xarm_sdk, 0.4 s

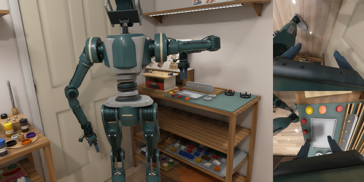R 327 -381 1006, -9 -2 -100, 86 -50 -7, 59. L 130 327 514, 14 -14 -98, 72 70 0, 110. Base. Camera -1325 -215 1387, 95 12 -28, 11 -99 -6
right.set_servo_cartesian([327.2, -381.5, 1006.1, -176.0, 3.5, 60.0])
right.set_gripper_position(460)
left.set_servo_cartesian([130.5, 327.5, 513.8, 180.0, 11.5, 134.2])
left.set_gripper_position(850)
base.move(0.0, 0.0, 0.0)

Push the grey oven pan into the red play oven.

right.set_servo_cartesian([271.0, -387.8, 939.0, -180.3, 0.9, 46.1])
left.set_servo_cartesian([130.4, 327.4, 513.8, 180.0, 11.5, 134.2])
base.move(0.0, -0.2, 0.0)
